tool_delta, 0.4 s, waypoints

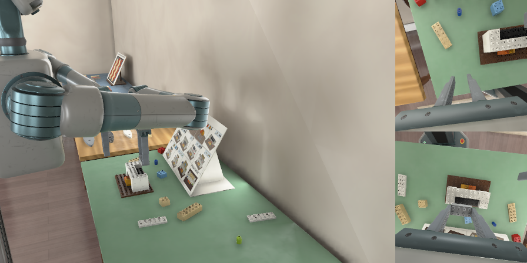R -219 554 1233, 0 100 0, -35 1 94, 62. L -410 586 1374, 0 100 0, 35 0 -93, 37. Base. Camera 675, 0 34 94, 100 0 0

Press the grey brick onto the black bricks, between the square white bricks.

R514522519499500499490 L500501500
